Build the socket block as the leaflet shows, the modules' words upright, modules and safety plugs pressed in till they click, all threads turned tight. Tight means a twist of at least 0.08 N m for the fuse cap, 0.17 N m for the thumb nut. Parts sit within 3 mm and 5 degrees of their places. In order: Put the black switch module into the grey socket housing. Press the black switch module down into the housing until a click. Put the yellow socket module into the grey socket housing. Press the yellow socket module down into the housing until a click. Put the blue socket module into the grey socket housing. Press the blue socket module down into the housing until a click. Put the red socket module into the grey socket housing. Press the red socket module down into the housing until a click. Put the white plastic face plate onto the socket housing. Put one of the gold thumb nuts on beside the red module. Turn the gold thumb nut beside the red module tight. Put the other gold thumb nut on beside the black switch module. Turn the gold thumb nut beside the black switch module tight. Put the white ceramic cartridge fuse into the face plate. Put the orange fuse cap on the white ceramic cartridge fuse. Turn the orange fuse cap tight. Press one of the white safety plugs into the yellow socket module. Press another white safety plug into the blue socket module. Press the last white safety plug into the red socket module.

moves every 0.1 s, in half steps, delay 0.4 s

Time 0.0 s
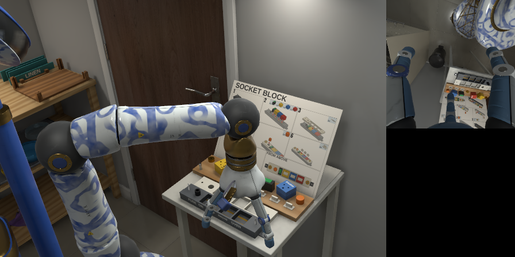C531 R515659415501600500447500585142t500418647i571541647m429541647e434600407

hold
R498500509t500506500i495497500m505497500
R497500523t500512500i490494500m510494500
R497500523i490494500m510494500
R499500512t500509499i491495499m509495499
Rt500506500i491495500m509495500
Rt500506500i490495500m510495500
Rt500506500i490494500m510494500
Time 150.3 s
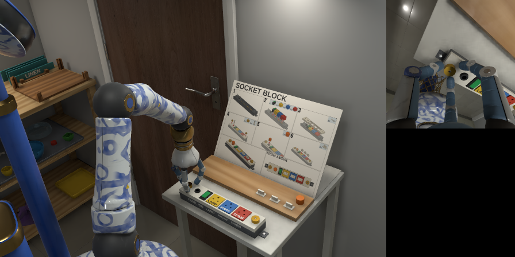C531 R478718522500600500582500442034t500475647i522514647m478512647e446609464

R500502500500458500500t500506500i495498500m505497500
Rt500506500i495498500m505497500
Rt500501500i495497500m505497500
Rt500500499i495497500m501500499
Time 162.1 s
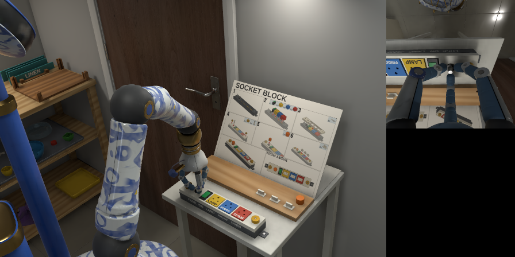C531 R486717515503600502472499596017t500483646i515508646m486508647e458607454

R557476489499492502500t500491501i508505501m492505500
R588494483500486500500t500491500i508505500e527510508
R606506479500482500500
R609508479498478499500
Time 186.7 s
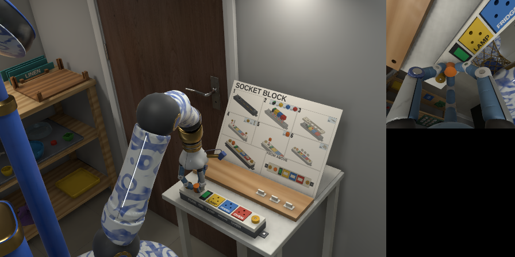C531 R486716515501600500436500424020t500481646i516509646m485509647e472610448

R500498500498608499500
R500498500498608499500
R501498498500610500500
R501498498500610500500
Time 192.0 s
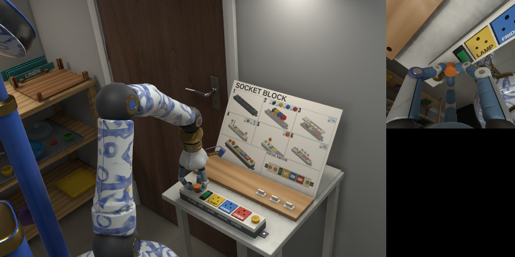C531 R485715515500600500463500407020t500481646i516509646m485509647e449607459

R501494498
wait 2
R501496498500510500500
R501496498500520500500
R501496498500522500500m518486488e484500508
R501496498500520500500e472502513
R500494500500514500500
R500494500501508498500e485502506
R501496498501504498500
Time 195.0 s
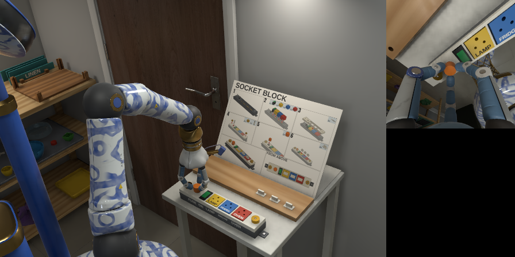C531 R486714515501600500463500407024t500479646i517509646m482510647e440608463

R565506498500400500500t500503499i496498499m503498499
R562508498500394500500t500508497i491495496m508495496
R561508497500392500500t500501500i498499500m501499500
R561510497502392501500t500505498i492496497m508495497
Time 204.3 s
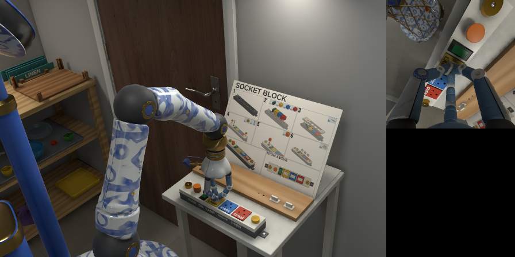C531 R501717503496600497567505574004t500488647i508505645m493504645e460607455

hold
R500514500t500508497i495496498m505495498
R500504500t500503499i499499500m500498500
R500496500t500494500i507503502m491503502
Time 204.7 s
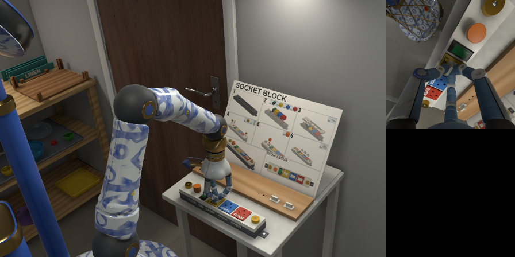C531 R501717502496600497567505574003t500488646i507505644m495505644e460607456

R500490500t500492500i509504502m489504502
R500482500t500492500i510504502m488504502
R503478500t500496500
R517478501i502501501m497501501
R539482503
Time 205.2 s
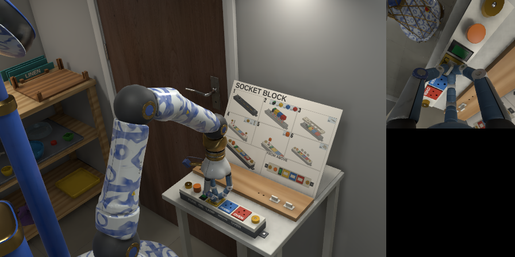C531 R501717503496600496567505574009t500486646i510507645m491507645e460608455

R567494502501500498500m501500500
R592504503502500497500
R604510503502500497500
R609512504504500495500
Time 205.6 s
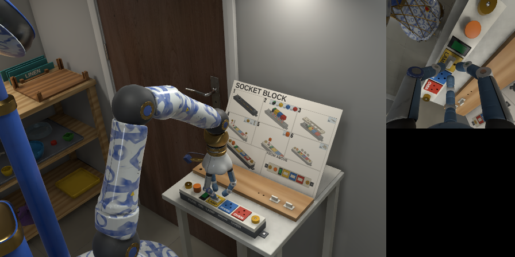C531 R502713503496600497567505574024t500480646i517510647m482510647e459607454

R609512504504500495500
R604512503504500495500
R588510501504500495500
R568510500
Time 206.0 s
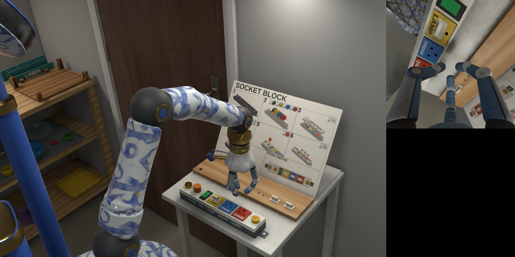C531 R522713503497600498567503574024t500480646i517510647m483510647e468611458

R544508502
R527510501
R512508501
R504506501
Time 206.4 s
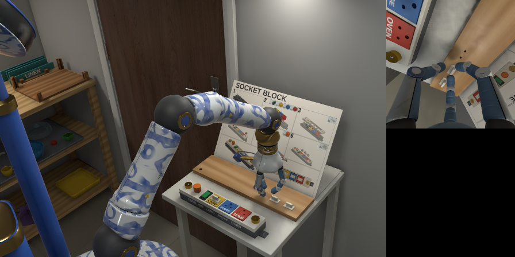C531 R542715504499600500567501574023t500480646i517510647m483510647e480620462

R500504500
hold
R500502500
hold
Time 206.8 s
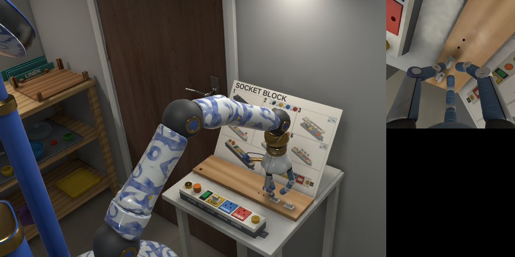C531 R548717504500600500567500574023t500480646i517510647m483510647e484624464

hold
hold
R498512499
R500526500
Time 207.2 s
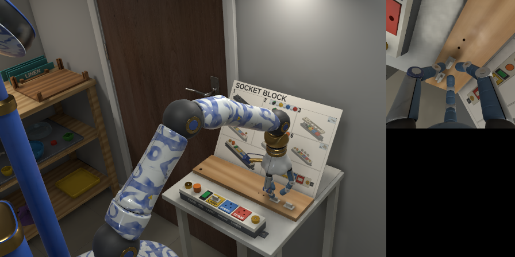C531 R548718504500600500567500574023t500480646i517510647m483510647e484624464

R500526500501502498500
R500516500
R500506500
hold
R500500500
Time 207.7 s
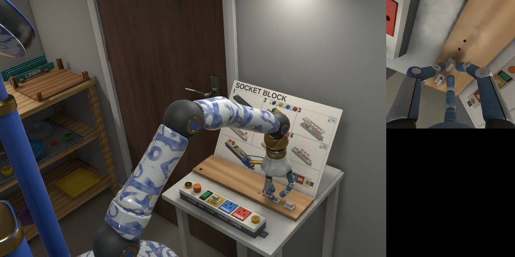C531 R548721504500600500567500574023t500480646i517510647m483510647e485625464

Rt500504501i495497500m505497500
hold
Rt500505500i495497500
Rt500506500i495497500m505497500
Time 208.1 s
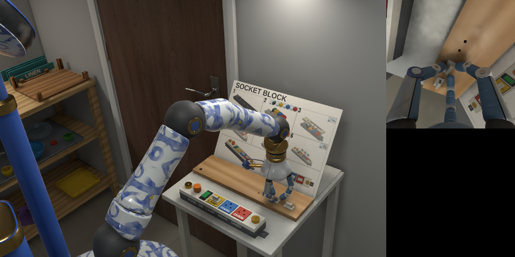C531 R548723504501600501568499574023t500480646i517510647m483510647e485625465

Rt500506500i495497500m505497500
Rt500505500i495497500m505497500
Rt500502498i497498498m503498498
Rt500506497i494496496m506496496
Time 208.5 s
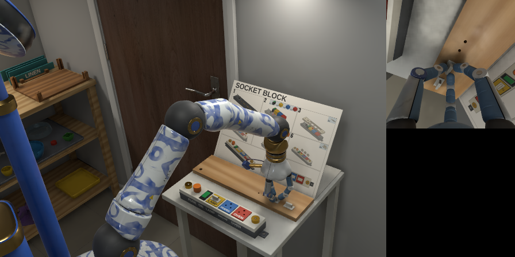C531 R548723504501600501568499574015t500484647i513507647m487507647e485625465

Rt500509495i491493493m509494493
Rt500510495i491493494m509493494
Rt500510495m507493495
Ri493493495m506494496
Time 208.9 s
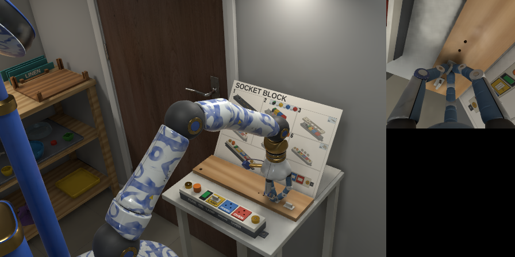C531 R548723504501600501568499574007t500487647i509506647m491506647e485625465

Rm505493496
Ri494493495
hold
R500498500
R500492500
R500486500
R500482500i495492496m504493496
R490478497
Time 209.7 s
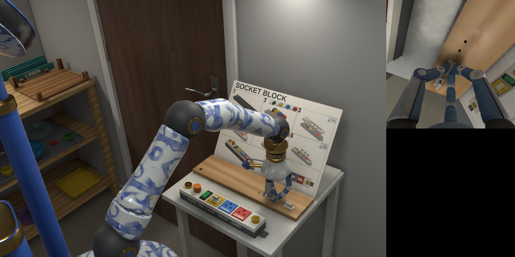C531 R548723504501600501568499574003t500488647i507505645m493505645e485625465

R472474493499500502500
R446472485
R418474478496500502500e439452480
R400478472t500510495m503493497e430448473
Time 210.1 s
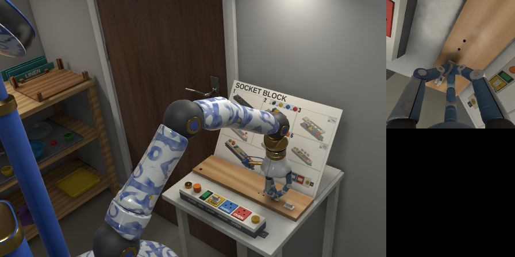C531 R547720504501600501568499574003t500488647i507505645m493505645e485624464

R390480472496498505500e429450464
R398482471
R413486475496500505500t500509495i491494494m508495495
R435494482
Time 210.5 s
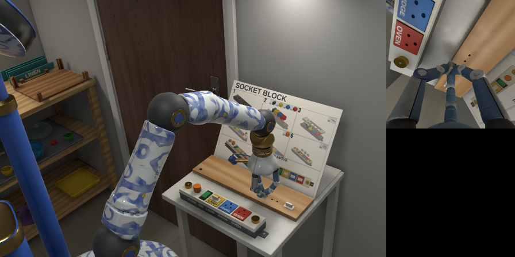C531 R534715501500600499567500574003t500488647i507505645m493505645e477617461

R457500489
R477502494
R490504497
R497504500499500502500
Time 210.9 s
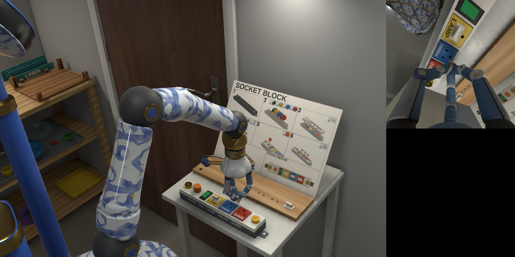C531 R516712496499600498567502574003t500488647i507505645m493505645e463608453

R500504500
hold
hold
hold
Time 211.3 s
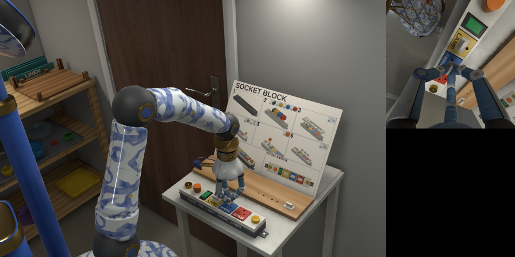C531 R510712494498600497567503574003t500488646i506505645m493505645e460606451

hold
R500504500499500502500
R500508500
R502512501500500503500
R500514500
R500510500
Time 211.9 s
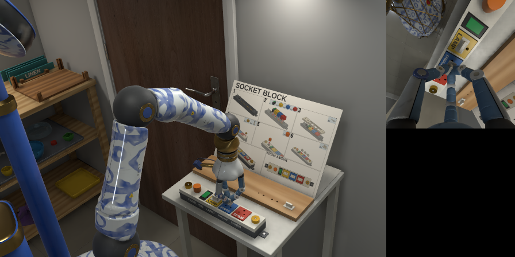C531 R510713494497600497567504574003t500488646i506505645m493505645e460606451

hold
hold
R501506498
R501512498
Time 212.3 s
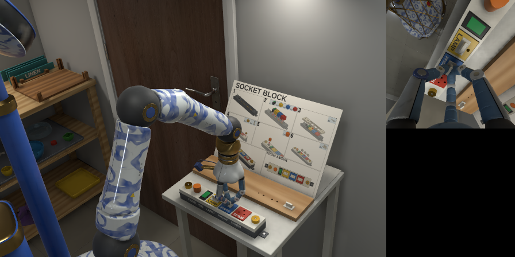C531 R510715494496600497567505574003t500488646i506505645m493505645e462607452

R500516500
R500516500
R500522500
R498528499
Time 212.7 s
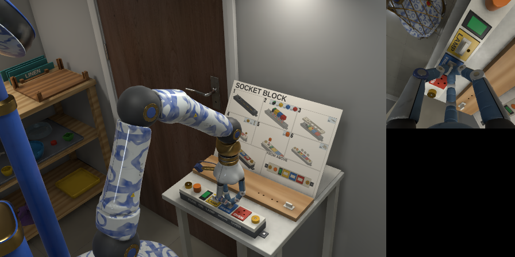C531 R510716494496600497567505574003t500488646i506505645m493505645e462607453

hold
R500526497
hold
hold
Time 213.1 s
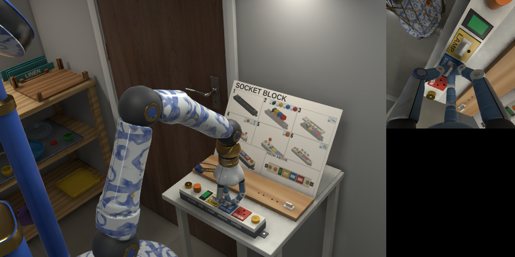C531 R510717494496600497567505574002t500488646i506505644m494505644e463608454

R498516499t500504499i496497499m504497499
R498506499497500500500t500499500i499500500m501500500
R498498499i501500500m499500500
R501490498t500498500i502501500m498501500
R501482498i502501500m498501500
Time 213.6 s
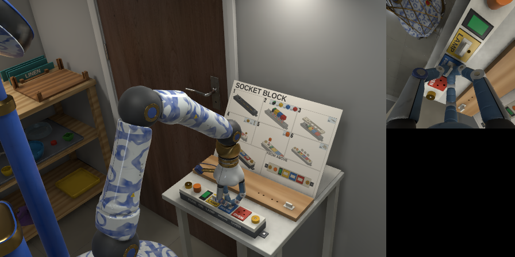C531 R510718494496600497567504574002t500488645i506505644m494505644e463608454

R501476498t500498500i502501500m498501500
R513472500t500497500i503501500m497501500
R532470502t500498500i505502501m496501501
R564484502501500498500t500497500i507502501m494502501
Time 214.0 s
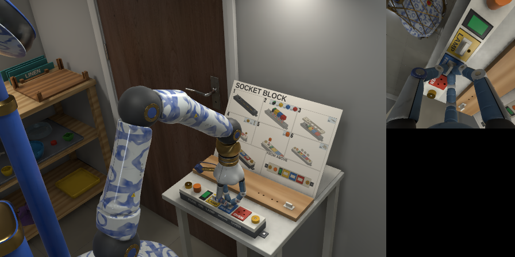C531 R510716494496600496567505574007t500486646i508506644m492506644e462608453

R590500502502500497500i506502502m494502502
R606512505502500497500t500497501m495502502
R610516503504500495500i503501501
R610518503504500495500
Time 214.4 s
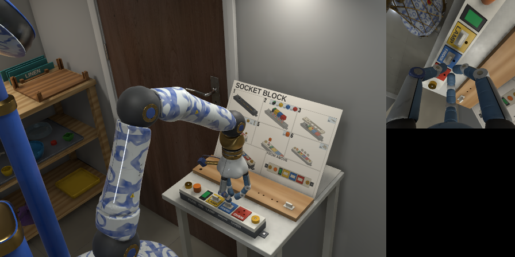C531 R515710494496600496567505574013t500483646i511508645m489507645e462607452

R607518503504500495500
R592518503504500495500
R572516503
R547512502
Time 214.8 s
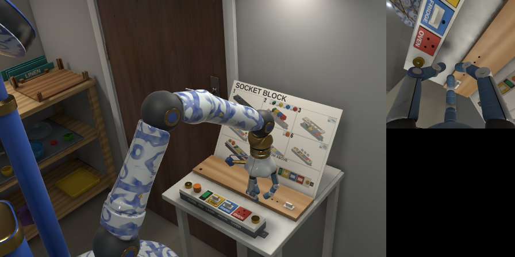C531 R537713495498600498567503574022t500480647i516509646m484509647e474614457

R530510501
R513508500
R503506500
R500504500
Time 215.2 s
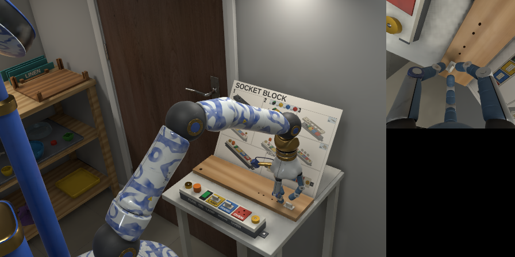C531 R554716495500600499567501574023t500480647i517510646m484510647e486623461

R500502500
hold
hold
R500500500
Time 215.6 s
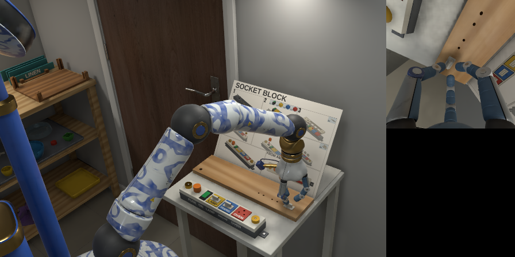C531 R557717495500600500567500574023t500480647i517510646m484510647e489626461

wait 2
R500514500
R500526500
R501526498
R501516498
R500508500
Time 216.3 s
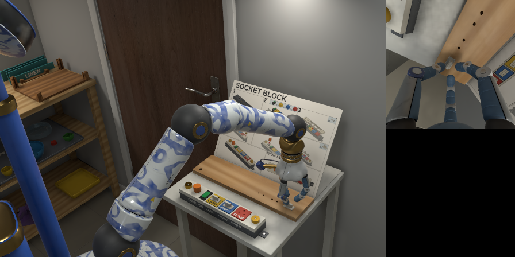C531 R557718495501600500567500574023t500480647i517510646m484510647e489626461

hold
hold
Rt500504500i498499500m502499500
Rt500506500i496498500m504497500
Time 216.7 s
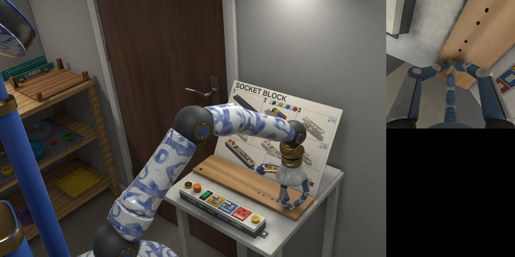C531 R557722495500600500567500574023t500480647i517510646m484510647e490628462

hold
Rt500506500i496498500m505497500
Rt500506500i496498500m505498500
Rt500506500i496498500m505498500
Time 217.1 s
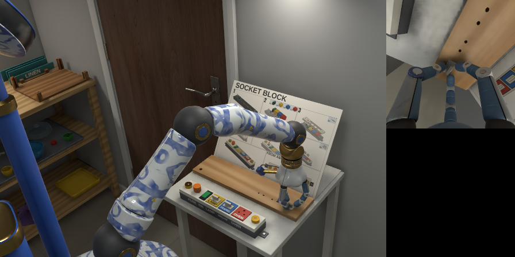C531 R557723495501600500567500574022t500480647i517510646m484509647e491628462

Rt500500499i496497500m500500499
Rt500504497i497498498m504497497
Rt500508496i494496496m507494495
Rt500512495i491494494m511492494
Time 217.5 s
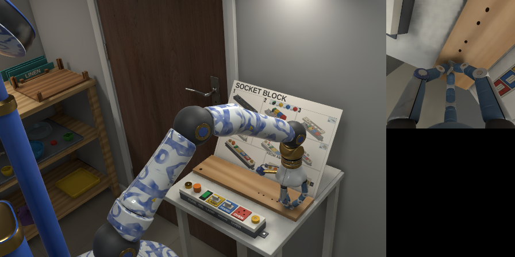C531 R557723495501600500567500574011t500488648i512507647m489507647e491628462

Rt500511495i491494494m511493494
Ri493494495m509493495
Ri494494496m507493495
Ri495494496
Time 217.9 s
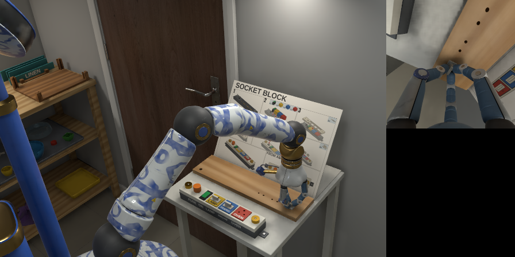C531 R557723495501600500567500574006t500488647i509507646m491506646e491628462

hold
hold
R500494500m505492496
R500490500
